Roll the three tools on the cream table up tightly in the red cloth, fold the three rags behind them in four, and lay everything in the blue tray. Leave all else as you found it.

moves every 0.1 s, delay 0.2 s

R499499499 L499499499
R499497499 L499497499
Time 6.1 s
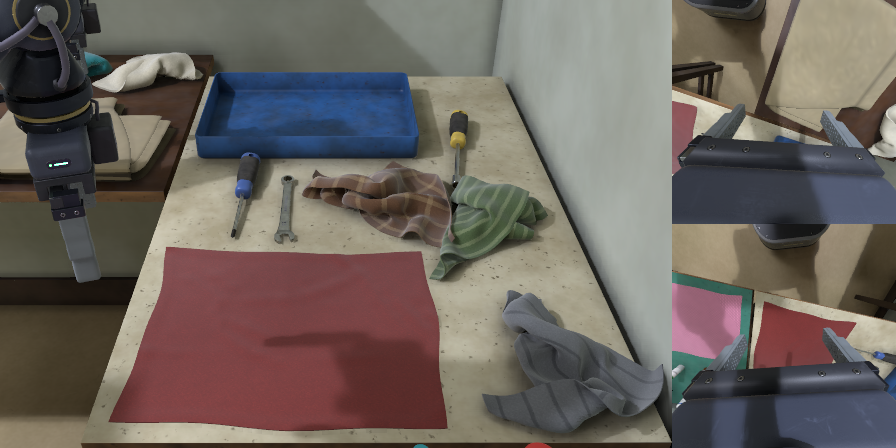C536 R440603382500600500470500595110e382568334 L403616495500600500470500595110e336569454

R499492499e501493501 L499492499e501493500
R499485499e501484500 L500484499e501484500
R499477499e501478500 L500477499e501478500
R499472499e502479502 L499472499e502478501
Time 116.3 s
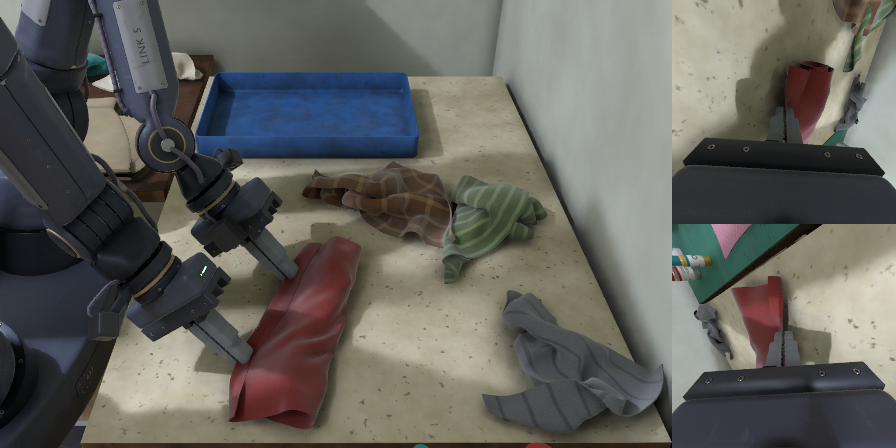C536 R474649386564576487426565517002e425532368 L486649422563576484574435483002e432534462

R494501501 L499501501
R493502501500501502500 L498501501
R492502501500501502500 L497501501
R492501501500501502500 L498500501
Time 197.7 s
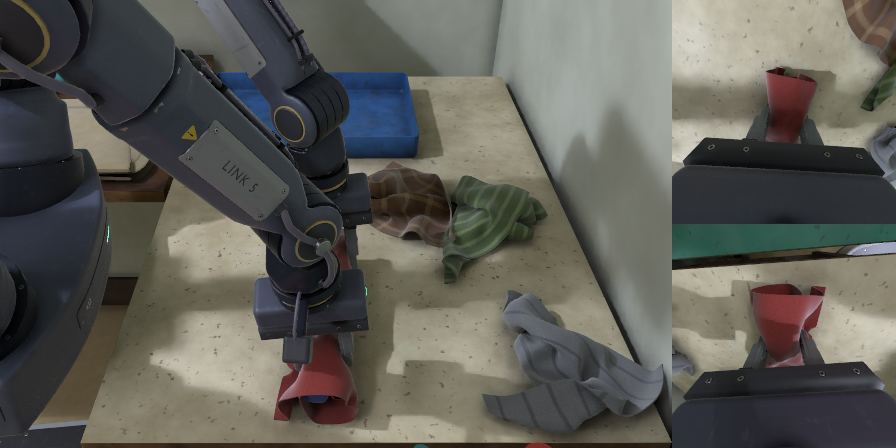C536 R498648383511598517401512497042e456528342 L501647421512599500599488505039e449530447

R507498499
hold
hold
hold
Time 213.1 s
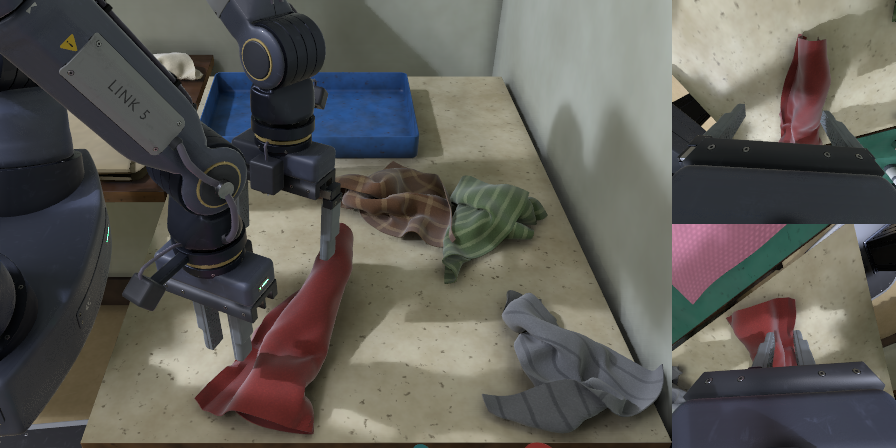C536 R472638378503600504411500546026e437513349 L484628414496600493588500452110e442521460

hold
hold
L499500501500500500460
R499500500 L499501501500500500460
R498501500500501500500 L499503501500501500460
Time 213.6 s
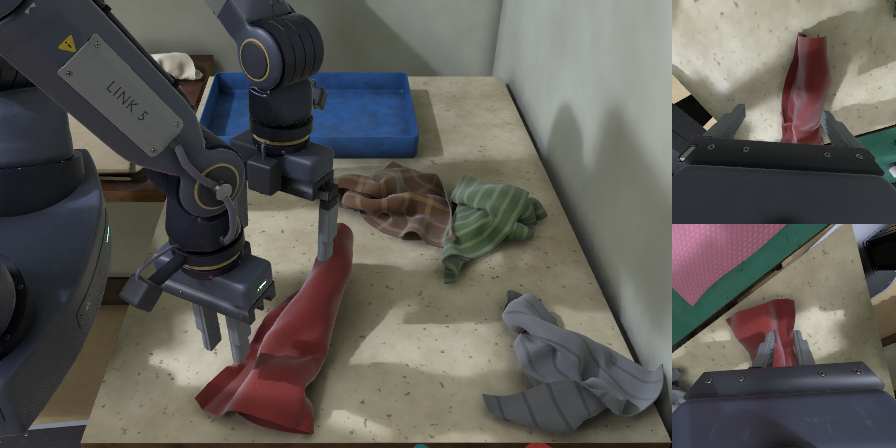C536 R471638378503600504412500547026e437513349 L484628413496600493587500451110e442521461

R496502499 L499505501
R495503499501501500500 L499506501499501499460
R495503499501502500500 L499507501499501499460
R496503500 L499507501499502499460
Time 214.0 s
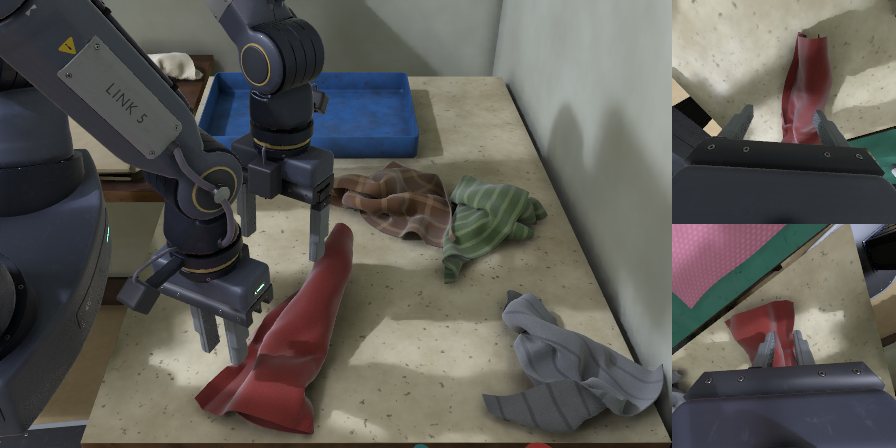C536 R470639378502600504412500548026e438513349 L484630414496600492587499450073e443522460

R496503500500501500500 L499508501500502499460
R495504500500501500500 L499508501500501499473
R495504499500502500500 L499509501500501499500
R496506499 L500511501
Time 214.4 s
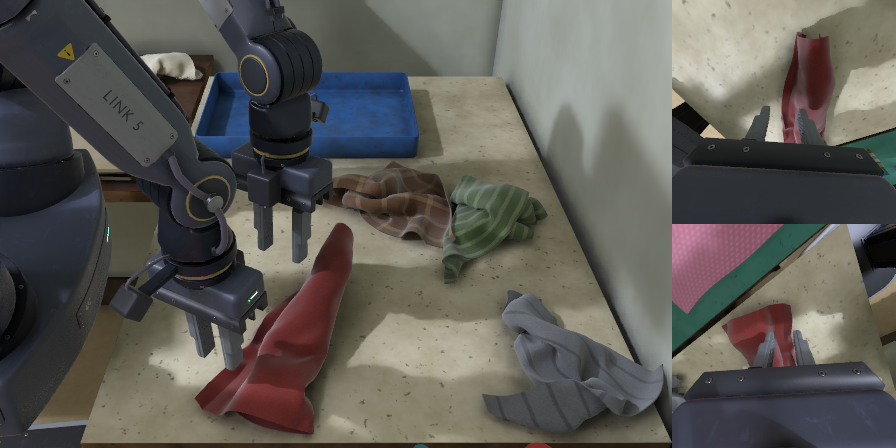C536 R469640378502600505413500549026e438514349 L484634414497600492586498448027e444523460

R498507500500501500500 L500514500
R498508500500501500500 L500516500
R498509500500502500500 L500517500
R498510500 L499517500
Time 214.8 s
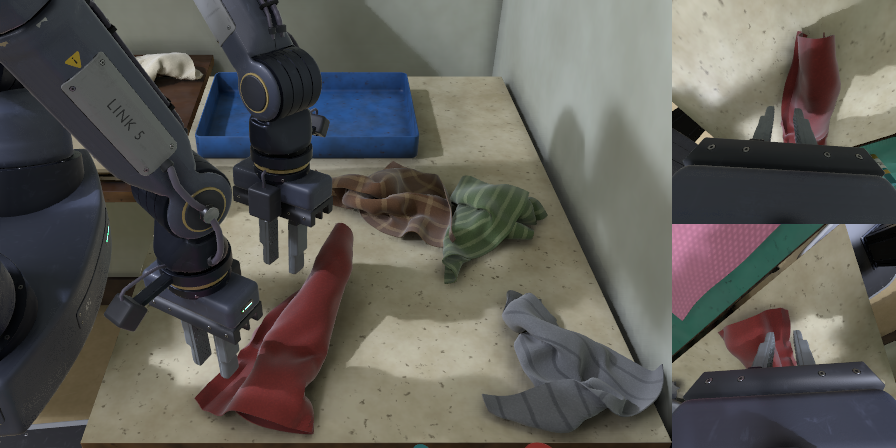C536 R468644377502600505414499552026e441515351 L485640414498600492585498448027e447526459

R499510500 L500516500500501499500
R499510500 L500516500500501500500
R499510500500501500500 L500515500
R499510500 L500514500
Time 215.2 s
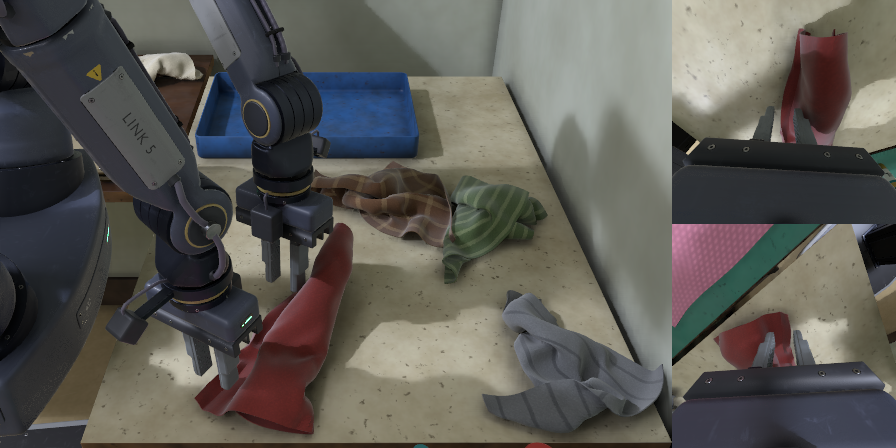C536 R468648377502600505415499552026e445517354 L485647414498600492585498447027e451529456

R499509501 L500511500
R499506501 L500508500
R499503500 L500504500
R499501500 L500502500500500500500
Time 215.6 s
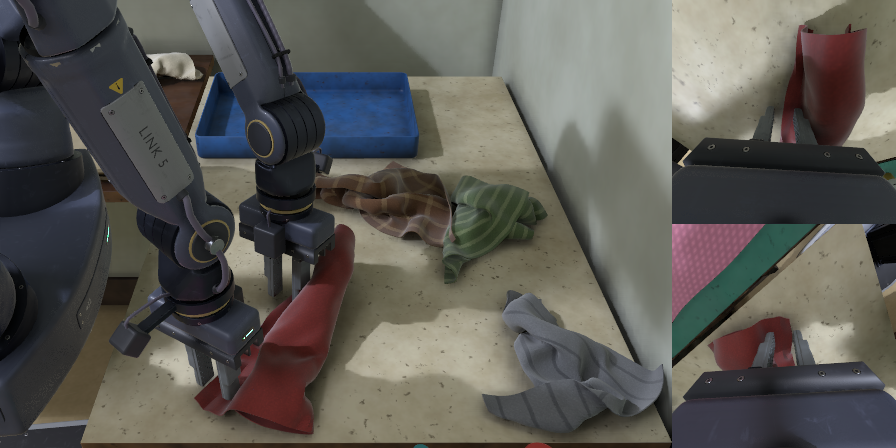C536 R468652377502600505415499553026e449519357 L485652414497600492585498447027e453532455

L499500500
hold
hold
hold
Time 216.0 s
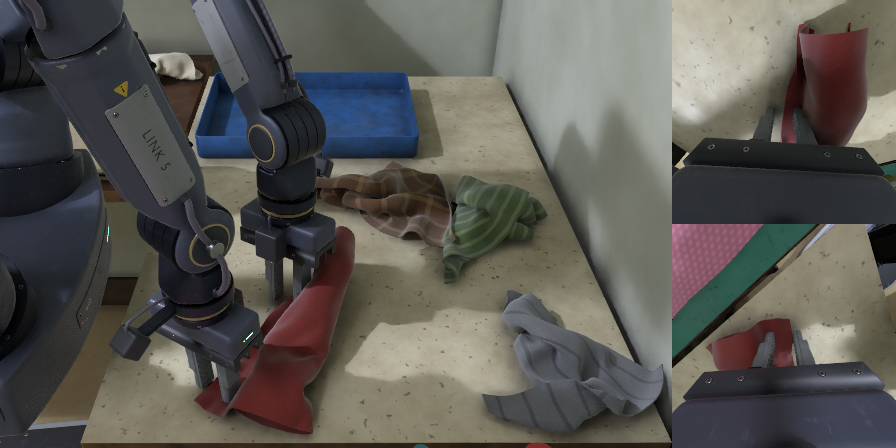C536 R468652377502600505415499553026e450519357 L485652413497600492585498447027e453533455

hold
R499500500 L499501500
R499501500 L499502500
L499502500
R499500501 L499502501
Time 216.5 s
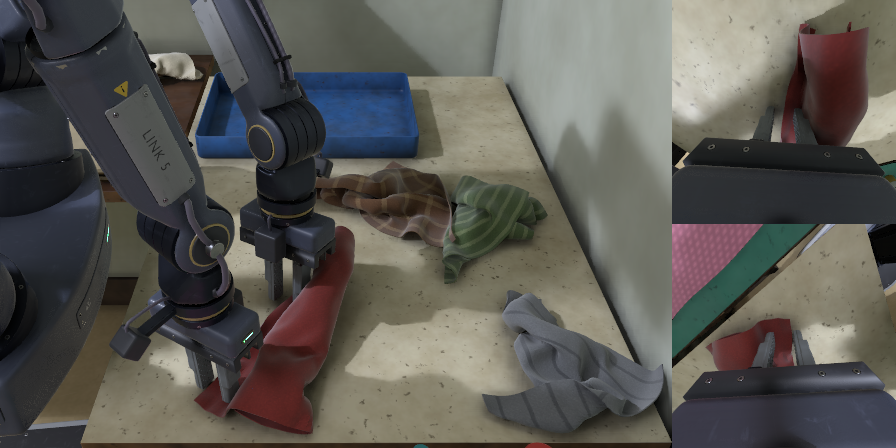C536 R468652377502600505415499553026e450519357 L485653413497600492585498447027e454533454

R499500501 L499502501
L499502501
hold
hold
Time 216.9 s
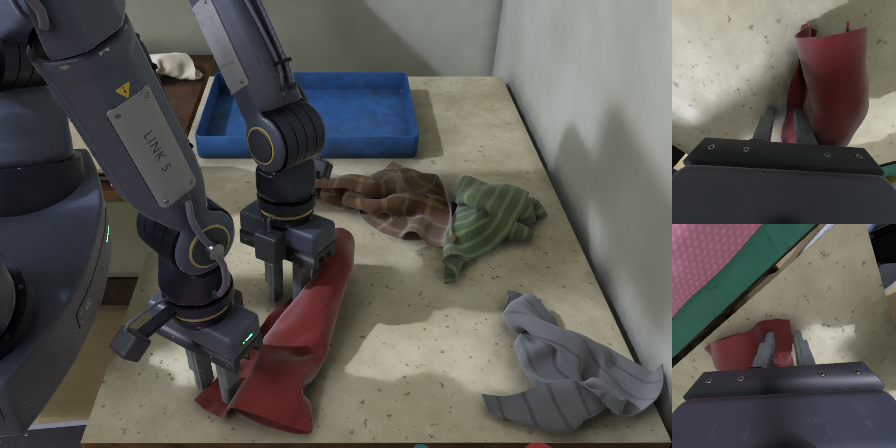C536 R468653377502600505415499553026e450519358 L485653413498600492585498447027e454533454

R500500500500500500493 L499502501500500500493
hold
hold
R499499501500500500504 L499501501500500501504
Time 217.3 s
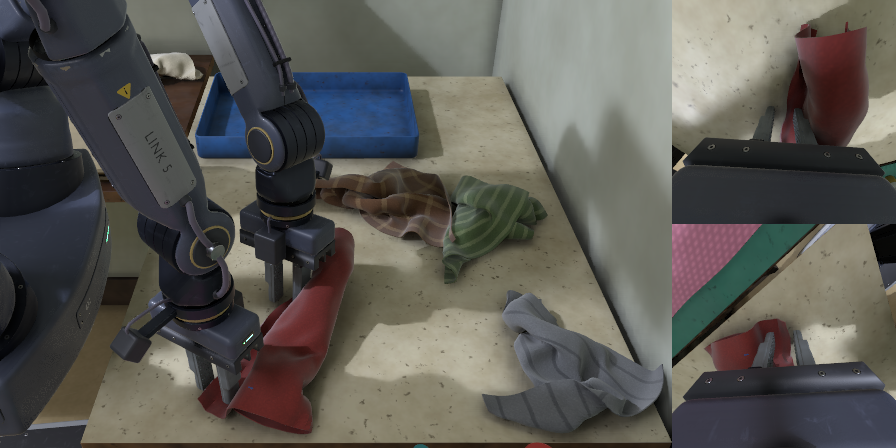C536 R468653377502600505415499553026e451520357 L485653413498600492585497447027e454533454

R499499501500500500504
R499500501500500499504 L498501501501500501493
hold
L499502501500500500500
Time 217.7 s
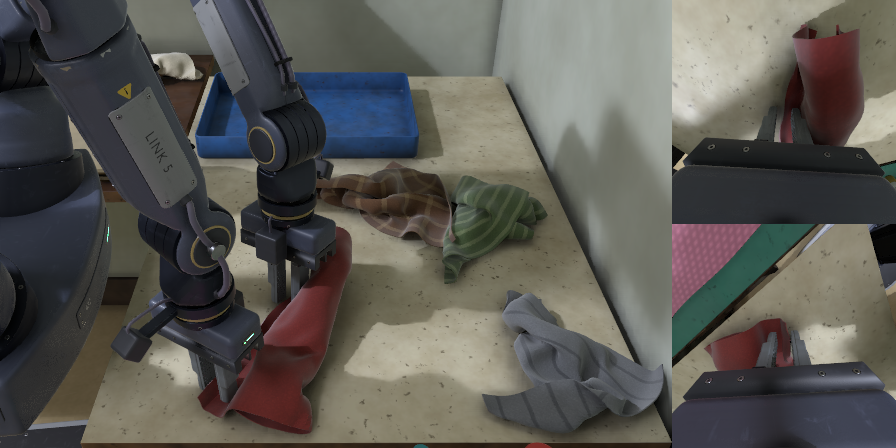C536 R468653377502600505415499553019e450519358 L485653413497600492585498447021e454533454

R499501500500500500504
R499501500500500500495 L498501501500500500495
hold
L498502501500500501497
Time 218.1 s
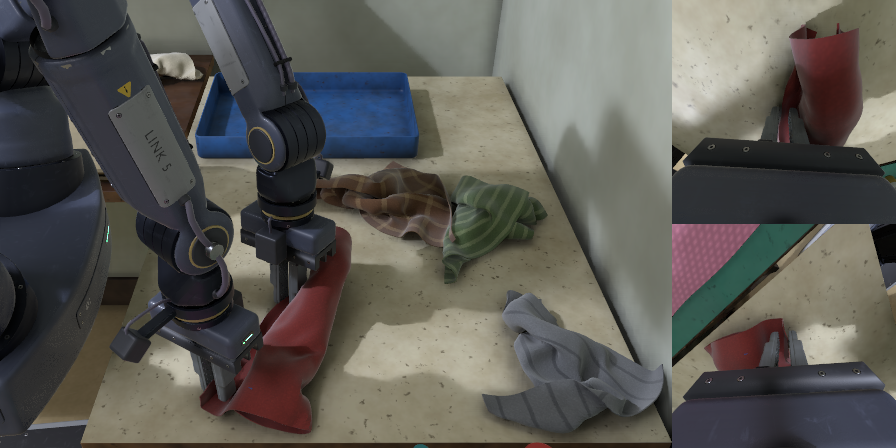C536 R468653377503600505415500553014e451519358 L485653413498600492585497447007e454533454

R499501500500500500504
R499501500500500501497
hold
R499501500500500500497 L499501501500500500497
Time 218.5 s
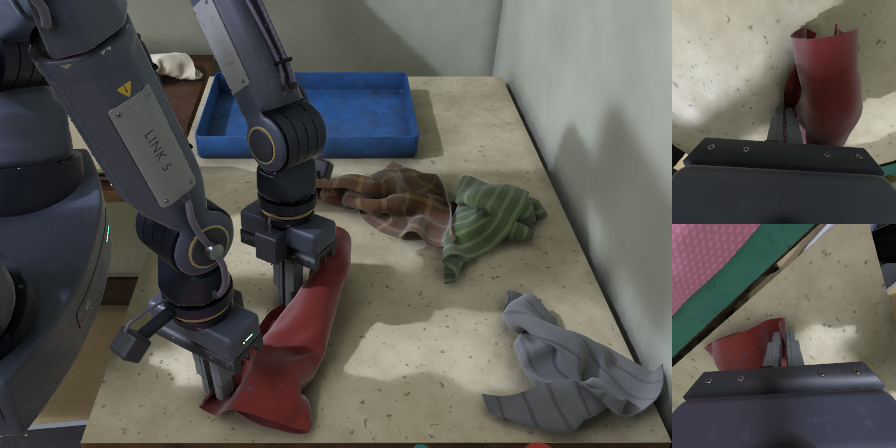C536 R468653377502600505415500553008e451519358 L485653413497600492585498447002e454533455

hold
R499501500500500500497 L499502501
L498502500501500500504
hold
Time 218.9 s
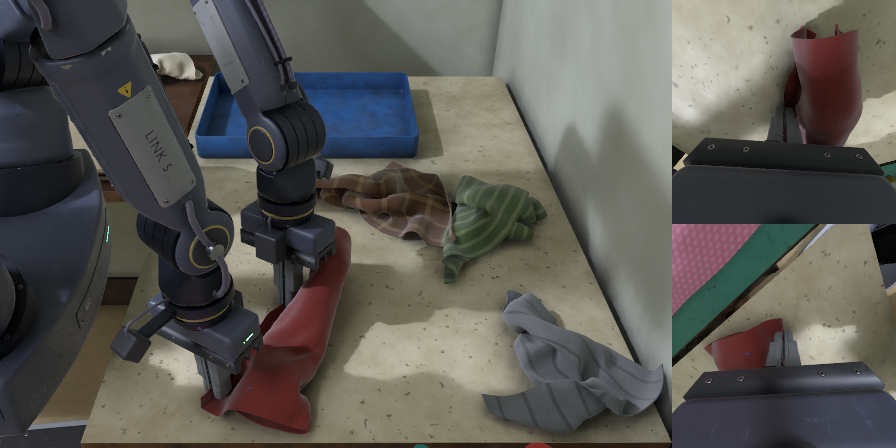C536 R468653377502600505415500553002e451519358 L485653413498600492585498447002e454533455

R499500500500500500504
hold
R499501500
L499501501
hold
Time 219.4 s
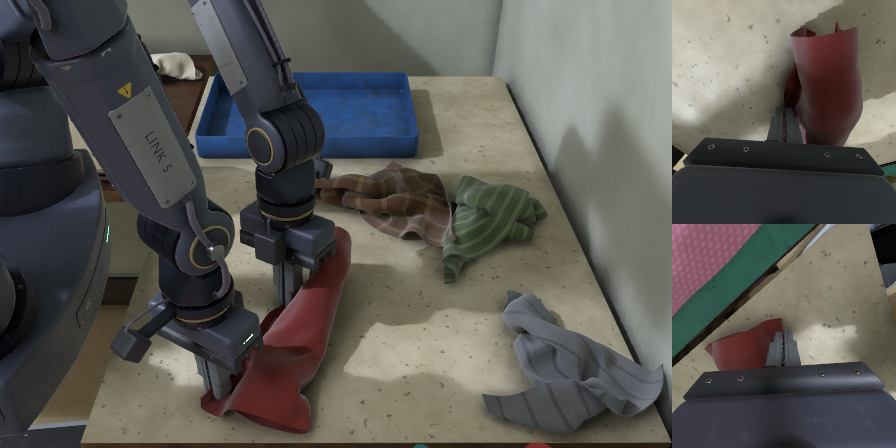C536 R468653377502600505415499553002e451519358 L485653413498600492585498447002e454533454

L499502501
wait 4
R499499500 L498499501
R499496500 L498496501
R500490500 L498490501
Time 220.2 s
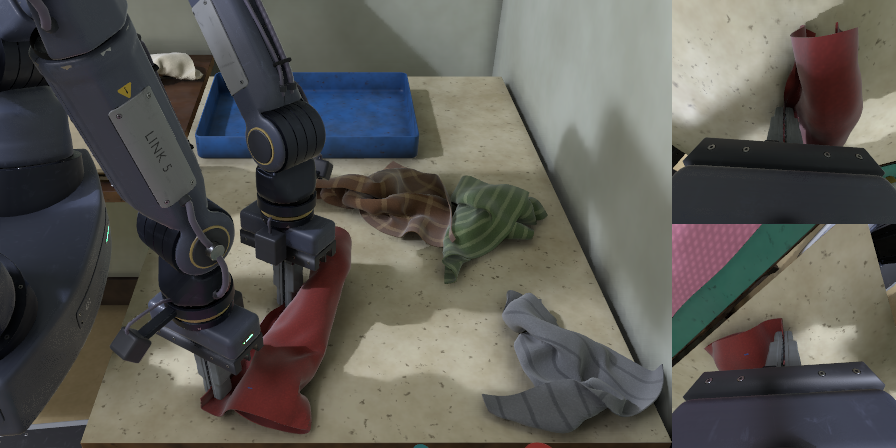C536 R468653377502600505415499553002e450519358 L485653413498600492585498447002e454533454

R500484500 L498485501
R501480500 L499480501
R502479500500499500500 L500479501500499501500
R505479500500498500500 L502479501500498501500
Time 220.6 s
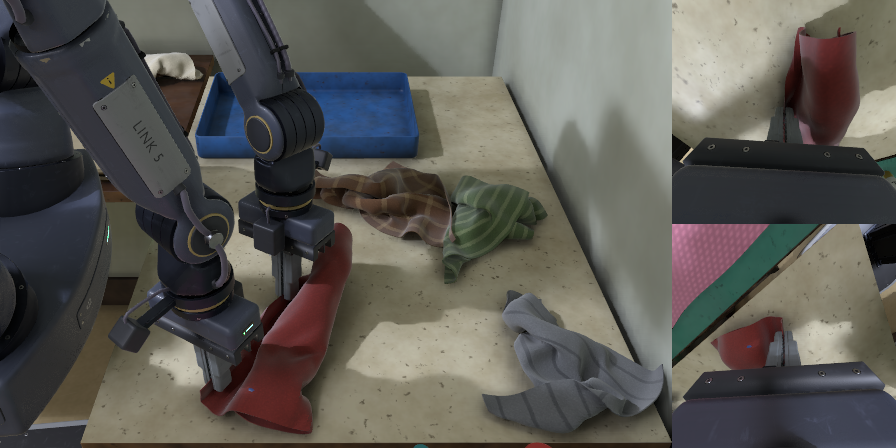C536 R468647377502600505415499553002e445516353 L485648414498600493585498447002e451530456

R508481500500498499500 L504481502
R510482500500497499500 L506482502501497500500
R510483500500497500500 L506483502501496500500
R511483500500496500500 L507483501502496500500
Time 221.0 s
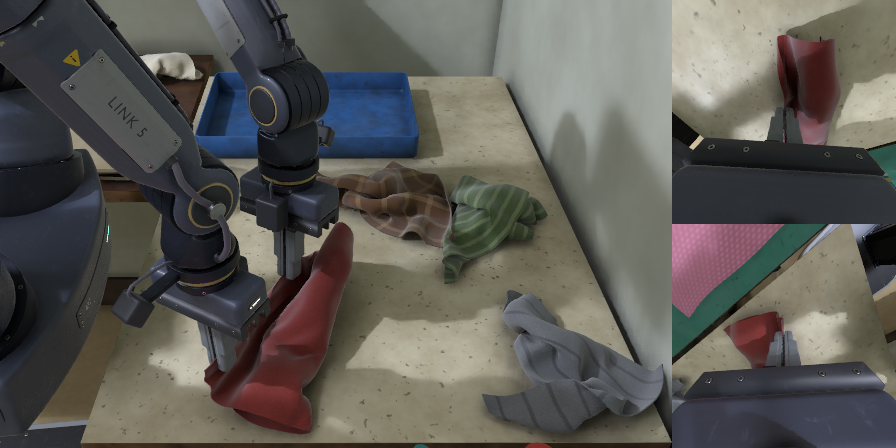C536 R472638377503600505413500550002e438514348 L487639414497600493587499451002e448527459

R511484500500496500500 L507483502502497500500
R512484500500496500500 L508484502501496501500
R513484500500496501500 L509485502501496501500
R516485500500495502500 L511485502502495501500
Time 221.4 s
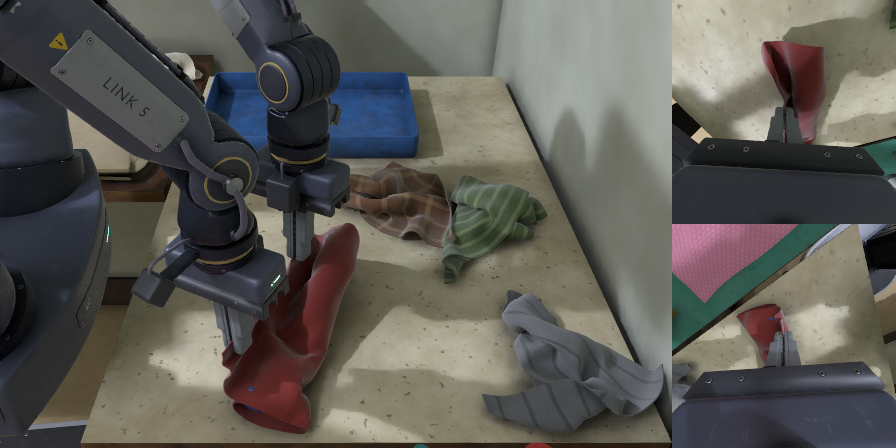C536 R476633376502600505411500545002e435513345 L490633415497600495589500454002e446525459

R518486500500494502500 L512486502502494502500
R520487501500494503500 L513488502502494503500
R521487501500493503500 L515488503502494503500
R522487501500493503500 L516487502502493503500
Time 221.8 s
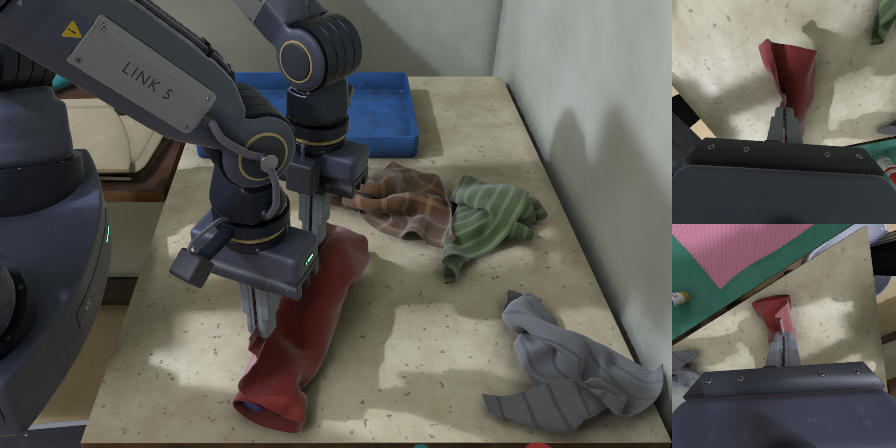C536 R484627376499600505408497538002e436514344 L495627415494600497592504461002e447526458

R521488500501493503500 L515487502502493502500
R519489501501494503500 L513489502502494502500
R517491501500494503500 L511491502501495502500
R512493501500496502500 L508493502501496502500
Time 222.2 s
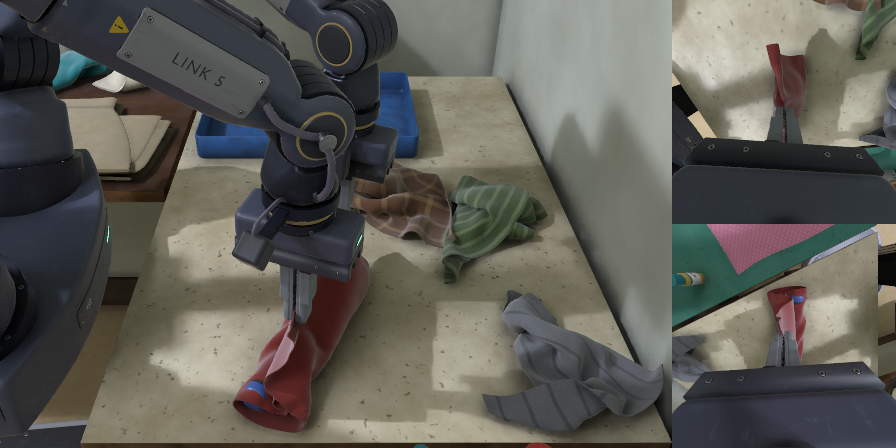C536 R493622376493600506405492529002e441516344 L502622416491600499595508470002e450528457

R507495500500498501500 L504495502501497501500
R502497500500499500500 L501497501
hold
hold
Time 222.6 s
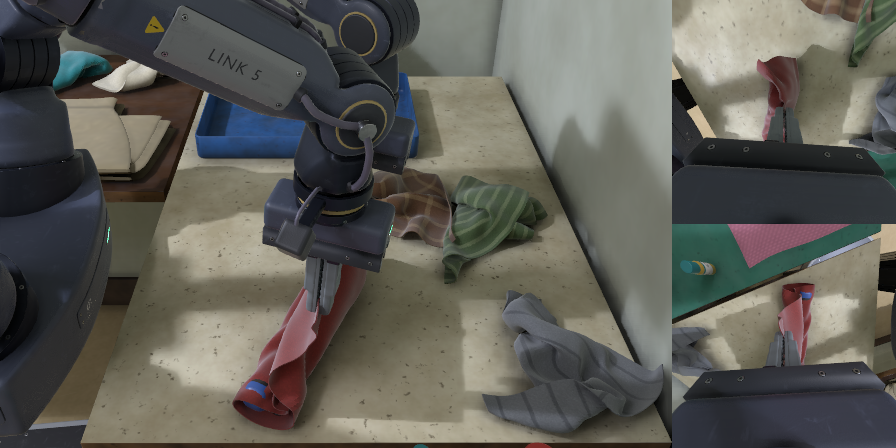C536 R497620376491599505404490525002e443517345 L504620416489599500596511475002e451530456

hold
hold
hold
hold
hold
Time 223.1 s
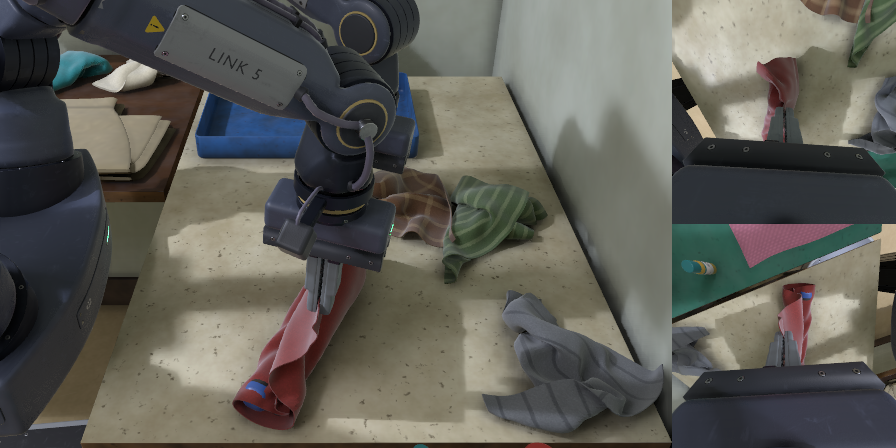C536 R497620376491599505404490525002e443517345 L504620416489599500596510475002e451530456

hold
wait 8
R500498501 L500498500
R501496501500499500500 L500496501500499500500
R502493501500498500500 L500493501500498500500
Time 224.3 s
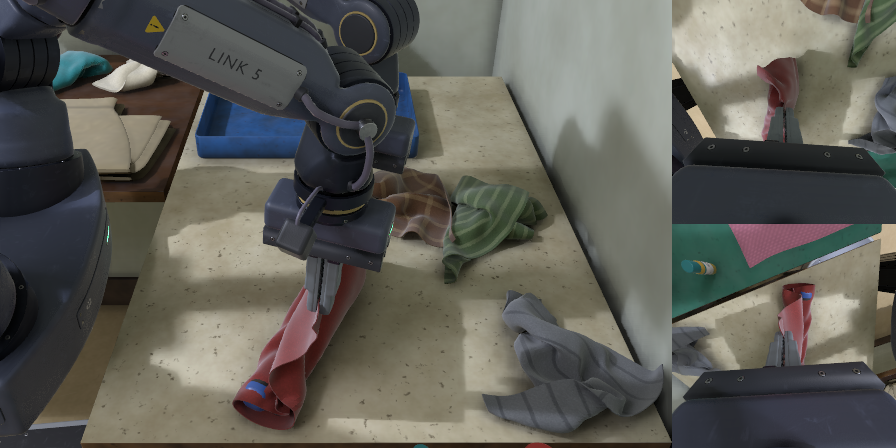C536 R497620376491599505404490525002e443517345 L504620416489599500596510475002e451530456

R503491501500497500500 L500491501500498500500
R504489502500497499500 L501489501500497500500
R505487502500497500500 L501487502500497500500
R505486502500497500500 L501486502499496500500
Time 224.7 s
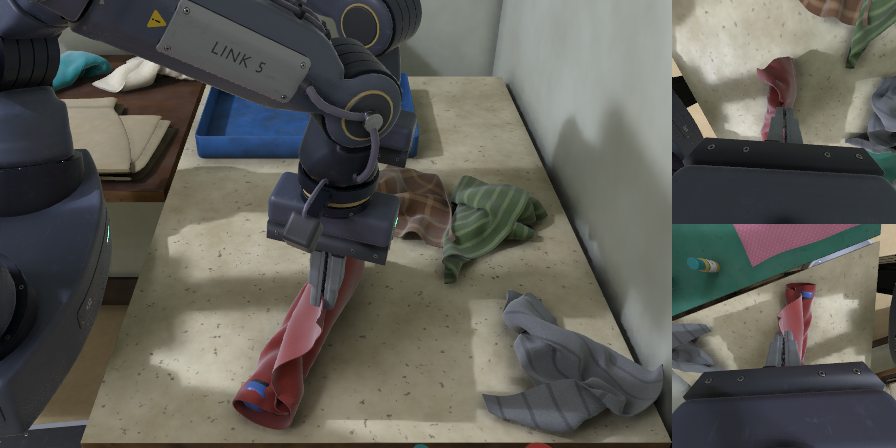C536 R498617376491599505403490522002e443517345 L505618416489599500597510477002e450529456

R505487501500496500500 L501487502499496500500
R505487501500496500500 L501487502500496500500
R505487501500497500500 L501486502
R504487502500497500500 L501486501500498500500
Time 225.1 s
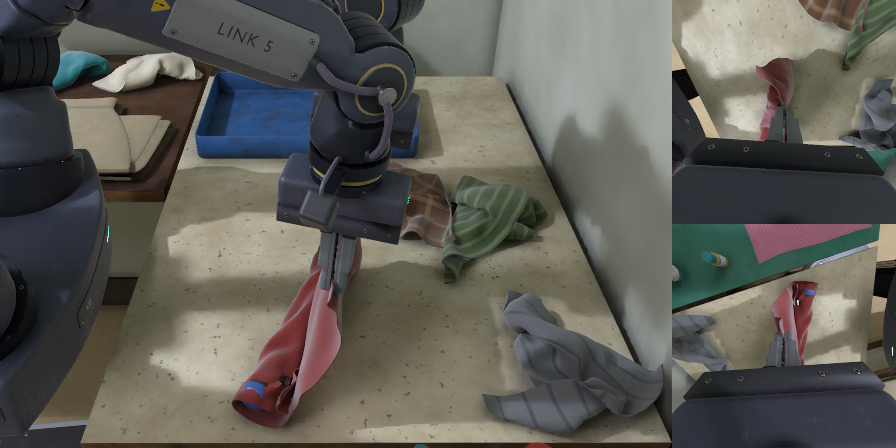C536 R501612377491599505402490517002e443517345 L506612417489599498598510483002e449528457

R504487502 L501486501500497499500
R503487501500498499500 L500487502
R503487501500498499500 L500487502500498500500
R503486501500497500500 L501487502500498500500
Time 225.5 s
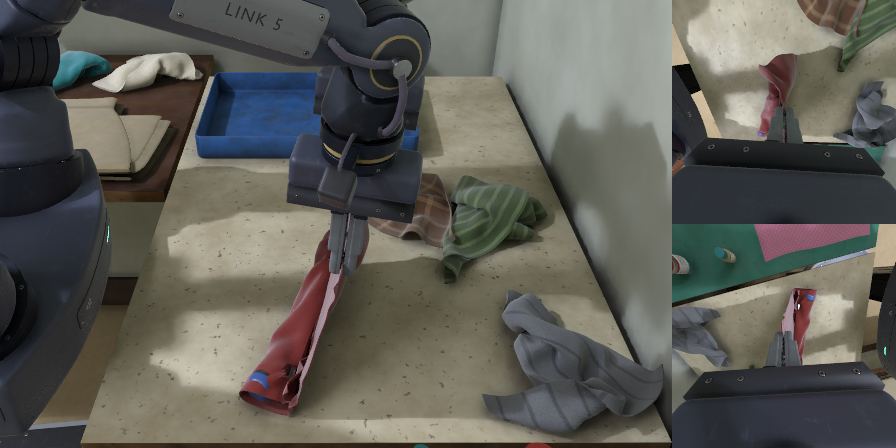C536 R503607377490599505402490514002e442517345 L507607417490599498598510486002e448526457

R503487501 L501487501500498500500
R503487501500498500500 L500487501500498500500
R503487501500498500500 L500487501500498500500
R502488501500498500500 L500489502500498500500
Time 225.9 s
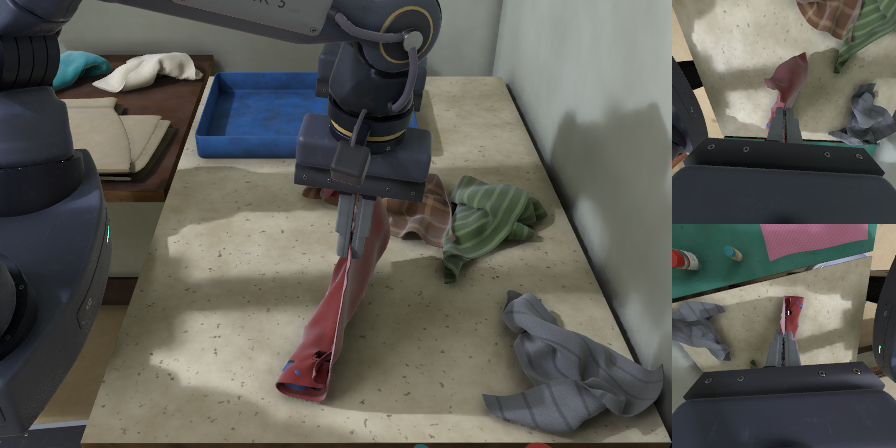C536 R504602377490599504401490511002e442517345 L507602418490599498599510488002e447526457

R502489501 L500490502
R502492501500499500500 L500493501500499500500
R501494501 L499495500500499500500
R499497501499499500500
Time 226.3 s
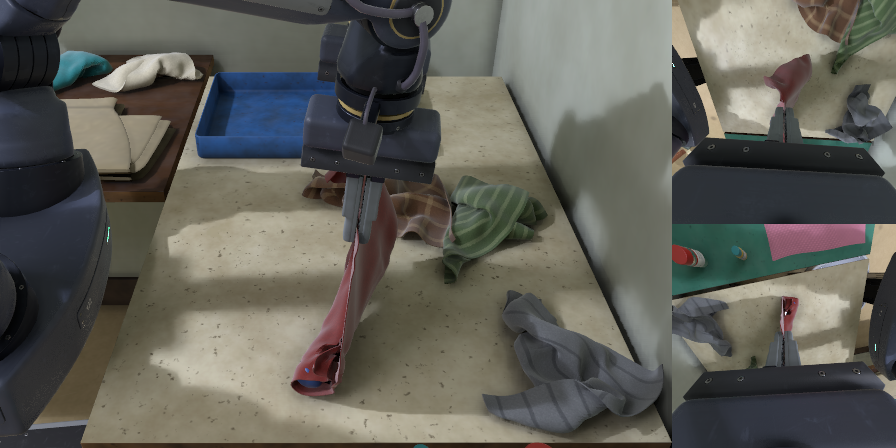C536 R506598378490599504401490509002e442516346 L508598418490599497599510490002e446525458

hold
L499499501
hold
hold
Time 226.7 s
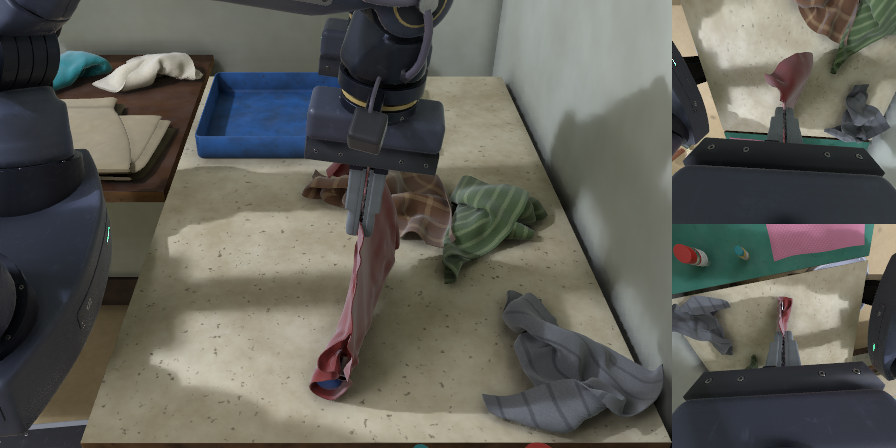C536 R506597378490599503401490508002e442516346 L508597418490599497599510491002e446525457

hold
hold
hold
hold
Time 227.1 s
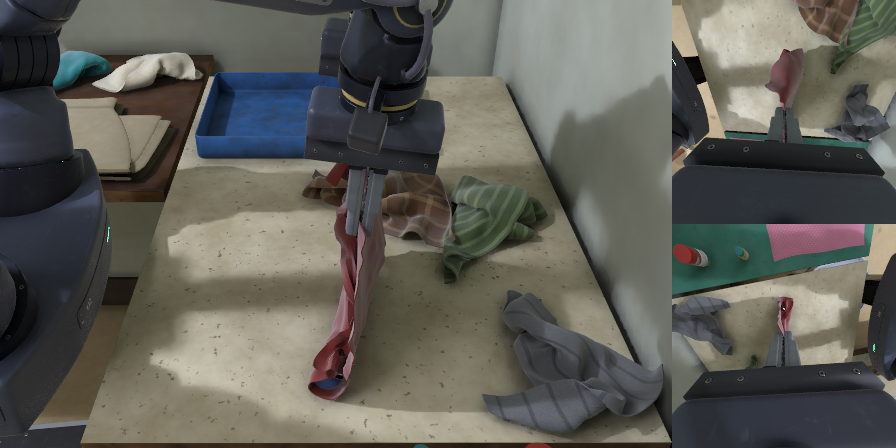C536 R506597378490599503401490508002e442516346 L508597418490599497599510491002e446525457

hold
hold
hold
hold
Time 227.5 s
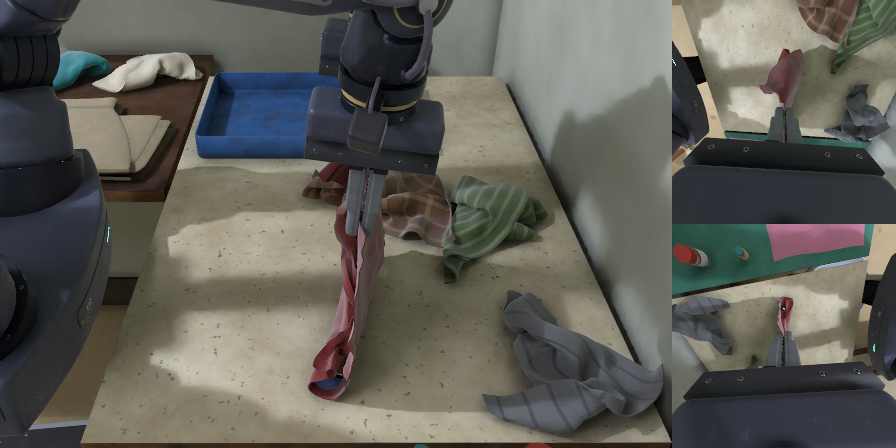C536 R506597378490599503401490508002e442516346 L508597418490599497599510491002e446525457

hold
hold
hold
hold
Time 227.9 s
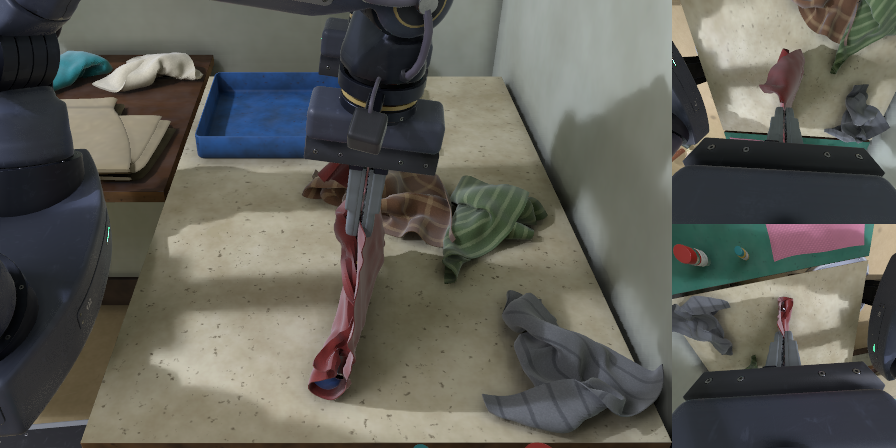C536 R506597378490599503401490508002e442516346 L508597418490599497599510491002e446525457

hold
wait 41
R498499500 L497499501
R496499501 L495499501
R493499501 L492499501500499500500
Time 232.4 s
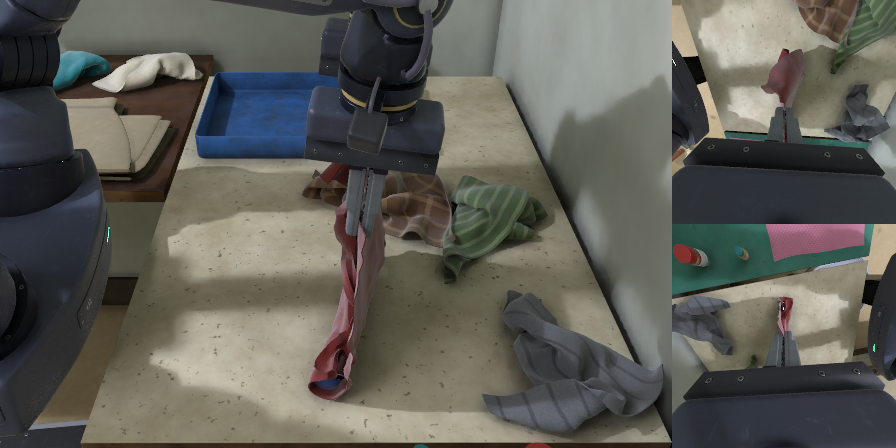C536 R506597378490599503401490508002e442516346 L508597418489599497599510491002e446525458

R491499501501499500500 L489500501
R489500501 L487500502500499500500
R487500501500498500500 L486500502500498500500
R486499501 L485499502
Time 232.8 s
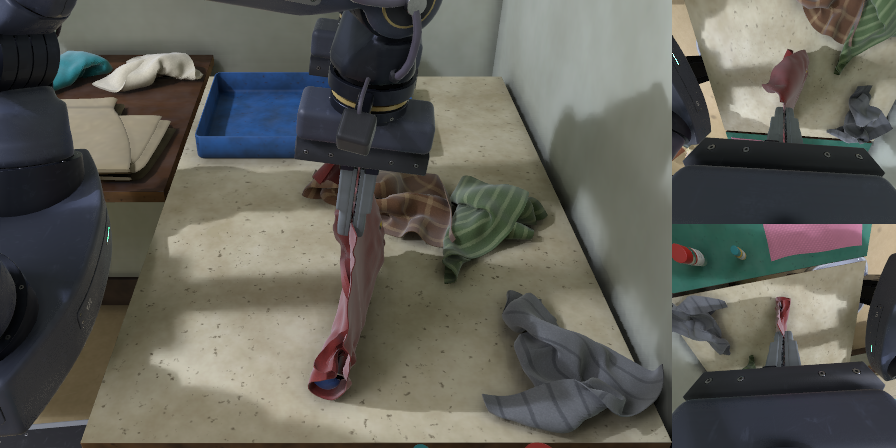C536 R503598378490599504401490508002e440515345 L504598418490599497599510492002e444523459

R486500501500498500500 L484499502
R486500501 L484500501500499500500
R486500501500499500500 L485500501501498500500
R486499502500499500500 L485500501e489492500
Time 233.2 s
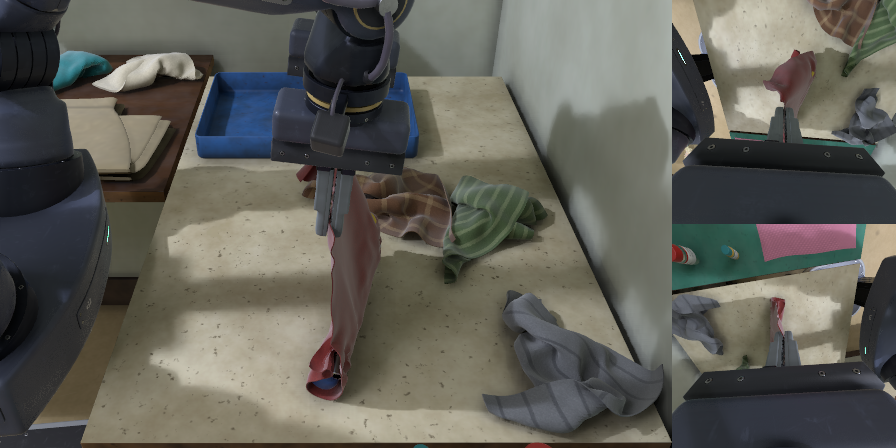C536 R498598378490599504401490505002e436514344 L498598419490599497599510494002e440520461

R486499501 L485499502500499500500
R486500501500499500500 L485499502500499500500
R486500501 L485499501
R486499501500499500500 L484500501500499500500
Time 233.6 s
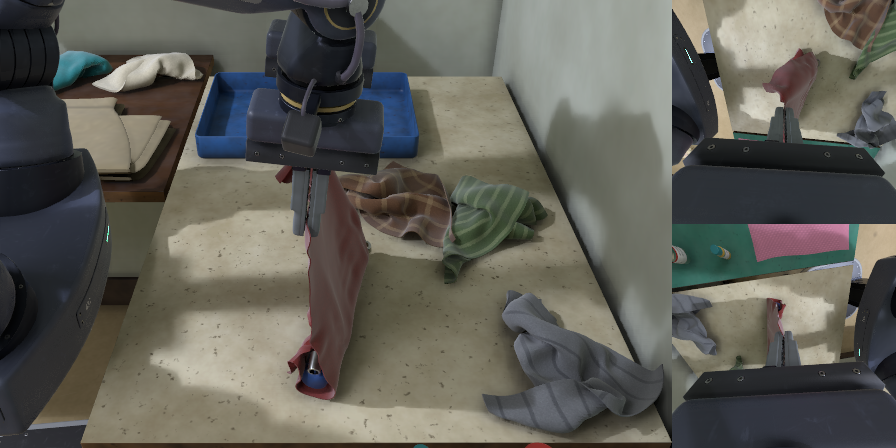C536 R492598379490599504401490504002e432512343 L493598419490599497599510496002e436517462

R486499501500499500500 L485499501
R486499501500499500500 L485499501500499500500
R486499501500499500500 L485499501
R486499501 L484499501500499500500
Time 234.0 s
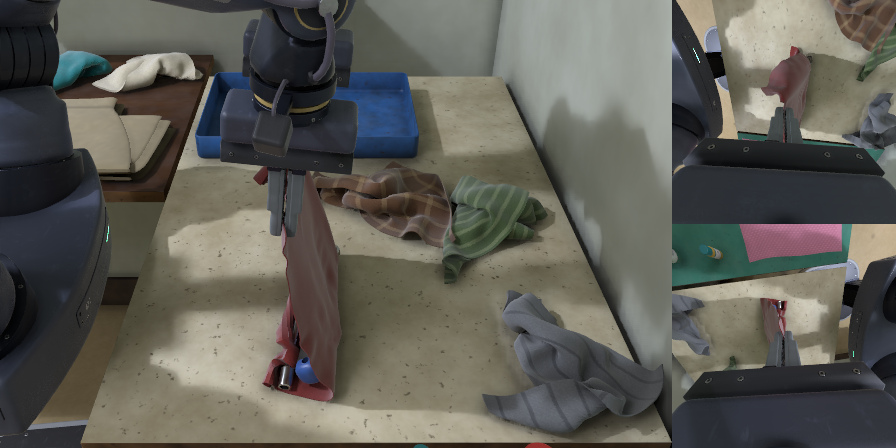C536 R487598379490599504401490503002e428511342 L487598419490599497599510497002e432514464

R486499501500499500500 L485499501
R486499501 L485499501500499500500
R486499501500499500500 L485500501
R487499501500499500500 L486499501
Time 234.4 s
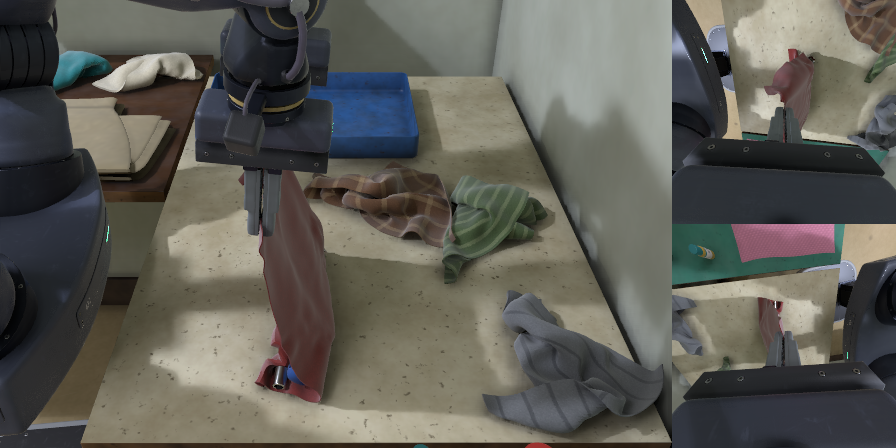C536 R482598379490599504400490502002e424510341 L481598420490599497599510498002e428512466

R488500501 L488499501500499500500
R492500501 L491499500
R495499501 L494499500
R497499500
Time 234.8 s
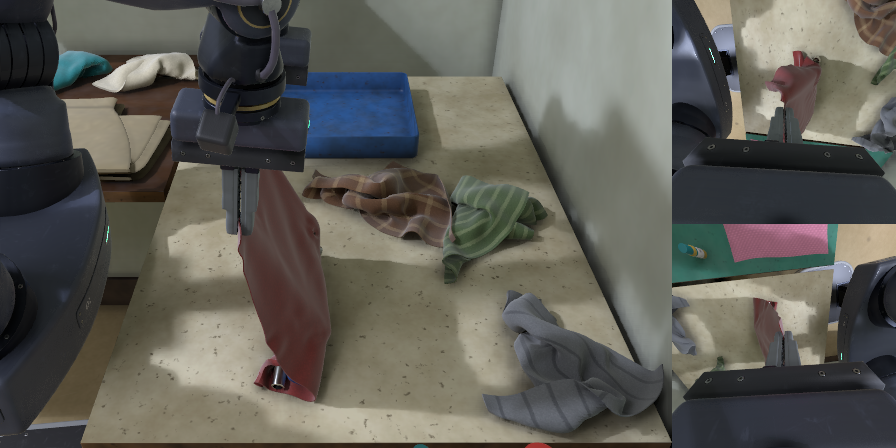C536 R477598379490599504400490501002e421510340 L476598420490599497600510499002e425511467

R498499500
hold
hold
hold
hold
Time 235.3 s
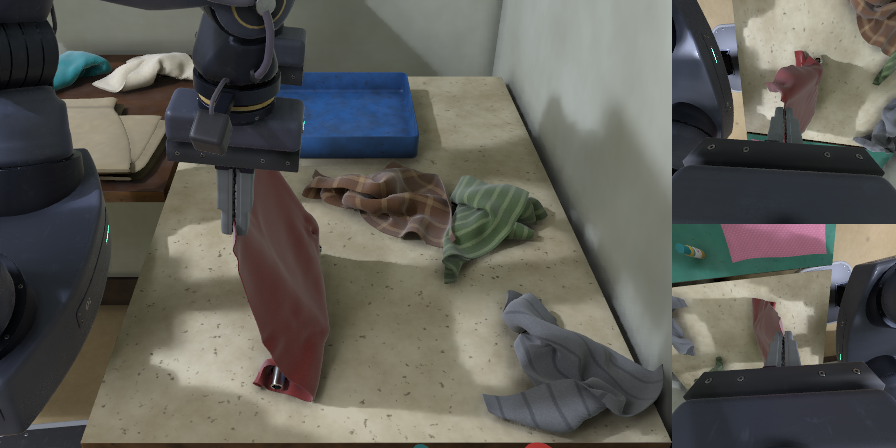C536 R477598379490599504400490501002e420509340 L476598420490599497599510499002e425511467

hold
hold
hold
hold
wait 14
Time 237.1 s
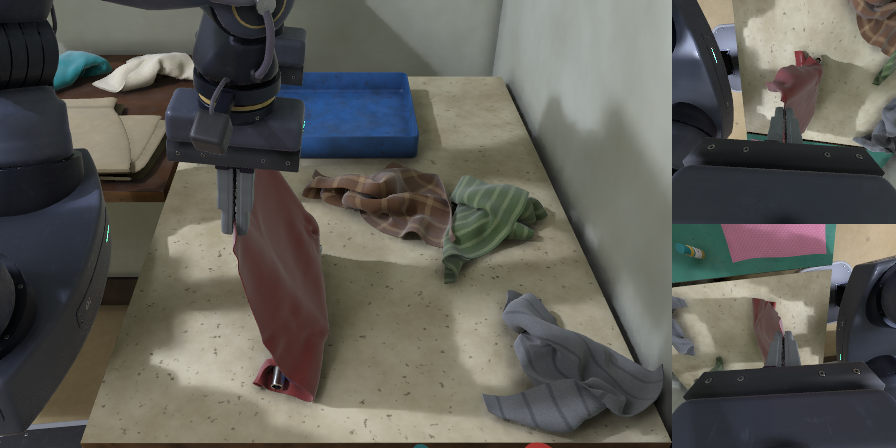C536 R477598379490599504400490501002e420510340 L476598420490599497599510499002e425511467

hold
hold
hold
hold
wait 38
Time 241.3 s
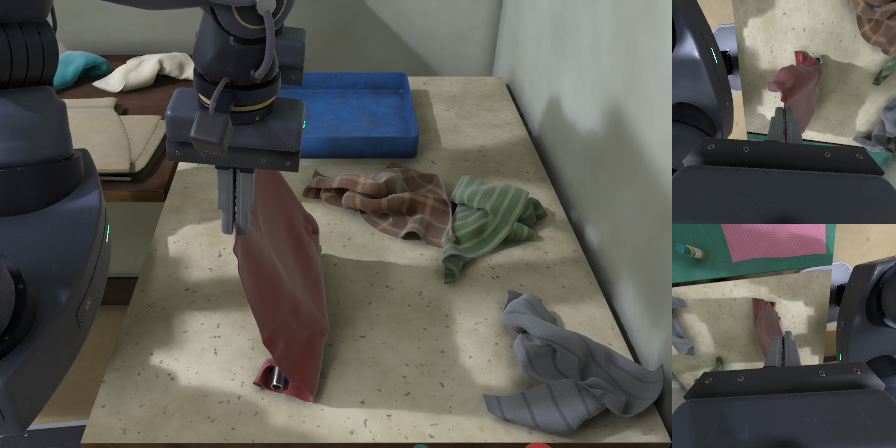C536 R477598379490599504400490501002e420510340 L476598420490599497599510499002e425511467

hold
hold
hold
hold
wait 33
